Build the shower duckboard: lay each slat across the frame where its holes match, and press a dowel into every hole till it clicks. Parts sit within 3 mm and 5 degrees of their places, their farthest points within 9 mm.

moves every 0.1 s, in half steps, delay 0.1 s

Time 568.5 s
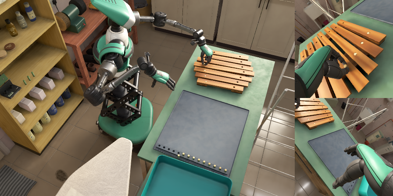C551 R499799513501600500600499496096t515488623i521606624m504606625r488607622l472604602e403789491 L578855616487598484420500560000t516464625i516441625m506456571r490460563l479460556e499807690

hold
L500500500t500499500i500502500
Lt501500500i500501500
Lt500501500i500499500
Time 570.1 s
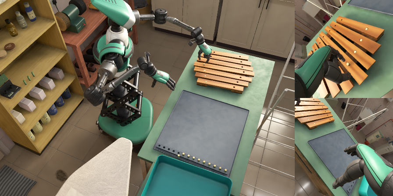C551 R499799513501600500600499496096t515488623i521606624m504606625r488607622l472604602e403789491 L575849618492600505420490560024t515481625i515426626m507456574r490460566l479461559e500800690

hold
L500498500
hold
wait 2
L490510505500502500500
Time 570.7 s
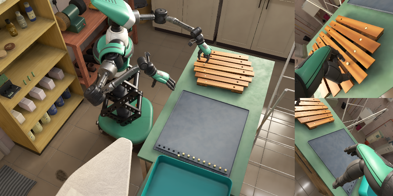C551 R499799513501600500600499496096t515488623i521606624m504606625r488607622l472604602e403789491 L575849618492599506420490560024t515481625i515426626m507456574r490460566l479461560e500800690

L484520512
L486524510
L494524505
L500530500e498506499
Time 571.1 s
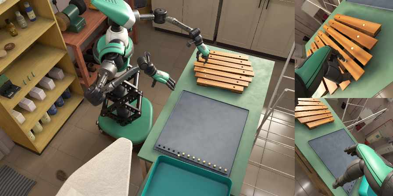C551 R499799513501600500600499496096t515488623i521606624m504606625r488607622l472604602e403789491 L573852619493600505421491561024t515481625i515427625m507456574r490460566l479461560e499802692

L501542503i500499500
L501546504i500498500
L498554508
L496556511i500494502
